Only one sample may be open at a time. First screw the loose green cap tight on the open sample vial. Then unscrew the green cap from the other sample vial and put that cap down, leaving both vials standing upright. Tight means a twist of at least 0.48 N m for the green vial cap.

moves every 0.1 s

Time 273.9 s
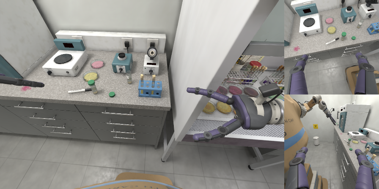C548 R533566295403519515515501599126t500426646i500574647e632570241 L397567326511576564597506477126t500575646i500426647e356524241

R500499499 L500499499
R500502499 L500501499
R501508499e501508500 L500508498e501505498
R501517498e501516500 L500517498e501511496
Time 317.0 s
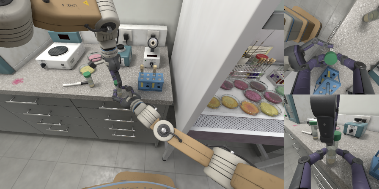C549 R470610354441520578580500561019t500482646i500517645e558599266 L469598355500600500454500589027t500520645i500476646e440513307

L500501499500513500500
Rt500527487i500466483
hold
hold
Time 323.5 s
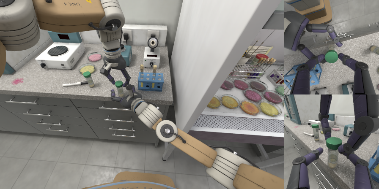C549 R470606352440520577579500561046t500469646i500531646e560599266 L472597352500600500405500530034t500525646i500475646e441515307

Lt500496500i500504500
Lt500499500i500503500
Lt500495498i500509497
Lt500491496i500515495
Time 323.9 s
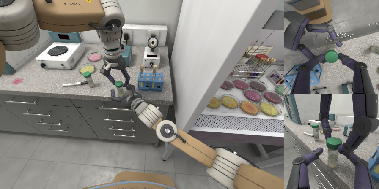C549 R470606352440520577579500561046t500469646i500531646e560599266 L472597352500600500405500530031t500524646i500476646e441515307

Lt500489496i500515495
Lt500489497i500515496
hold
hold
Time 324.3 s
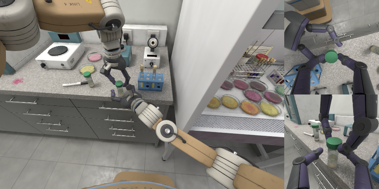C549 R470606352440520577579500561046t500469646i500531646e560599266 L472597352500600500405500530029t500522645i500477646e441515307

L499495499i500516495
R500499499t500503500i500497500 L498492501
R499499502i500495499 L494493505
R497498504t500502500i500497500 L490497509
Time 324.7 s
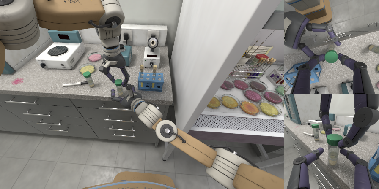C549 R470606353440520577579500561042t500471646i500529646e559599266 L470595354500600500405500530029t500522646i500477646e442514307

R495498506t500504499i500495499 L488500510
R494499507t500501500i500501501 L490500509
R495498507t500499500i500501501e495492510 L494502504
R497498505e498492511 L498504500
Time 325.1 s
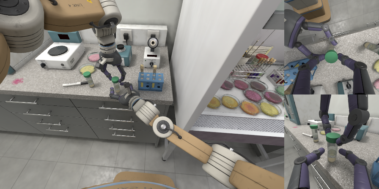C549 R468606356440520577579500561039t500473646i500528646e557597268 L467596358500600500405500531029t500522646i500477646e443516307

R498498503 L499503498
hold
hold
hold
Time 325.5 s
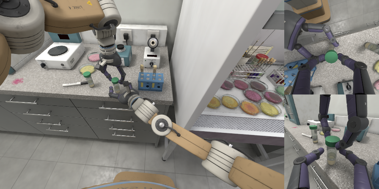C549 R467606357440520577579500561040t500471646i500528647e556596270 L466597358500600500405500531029t500522646i500477646e443517308

Rt500504500i500495500
R500499500
Rt500504500i500495500
Rt500504500i500495500
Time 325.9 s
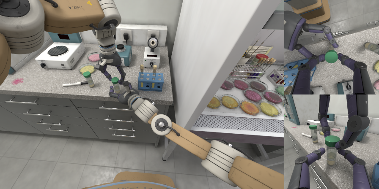C549 R467606357440520577579500561032t500475646i500524647e556596270 L466597358500600500405500530029t500522646i500477646e443517308

Rt500504500i500495500
Rt500504500i500495500
Rt500504500i500495500
Rt500502499i500496498
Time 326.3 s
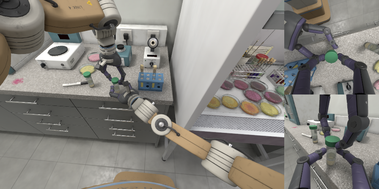C549 R467606357440520577579500561025t500479646i500520647e556596270 L466597358500600500405499530029t500522646i500477646e443517308

Rt500503499i500494498
Rt500501499i500498499
Rt500499500i500502500
Rt500496500i500504500
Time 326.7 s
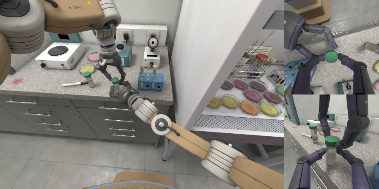C549 R467606357440520577579500561026t500478646i500521647e556596270 L466597358500600500405500531029t500522646i500477646e443517308

Rt500496500i500504500
Rt500498500i500504500
Ri500502500
hold
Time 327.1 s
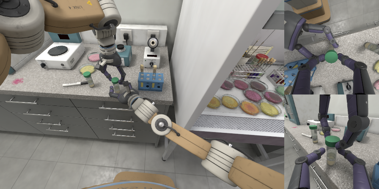C549 R467606357440520577579500561033t500475646i500525647e556596270 L466597358500600500405500530029t500522646i500477646e443517308

hold
R501498498
R502498497
hold
